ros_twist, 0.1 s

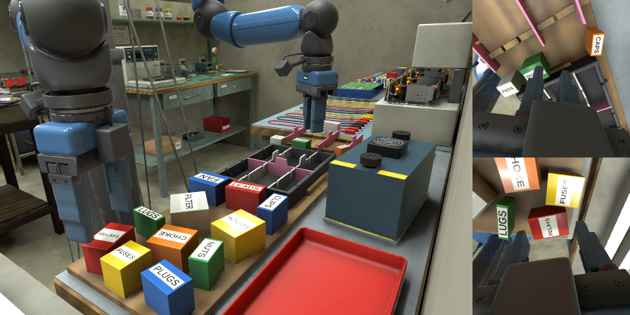R 366 -355 82, 0 0 -100, 24 -97 0, 64. L 455 143 91, 0 0 -100, 75 -66 0, 22. Base. Camera 699 -567 281, -51 79 -34, 85 53 -3

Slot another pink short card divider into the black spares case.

right_twist: {linear: {x: 0.000, y: 0.000, z: 0.000}, angular: {x: 0.00, y: 0.00, z: 0.00}}
right_gripper: {position: 0.064}
left_twist: {linear: {x: 0.016, y: 0.204, z: -0.009}, angular: {x: 0.01, y: 0.01, z: 1.23}}
left_gripper: {position: 0.022}
cmd_vel: {linear: {x: 0.000, y: 0.000}, angular: {z: 0.00}}
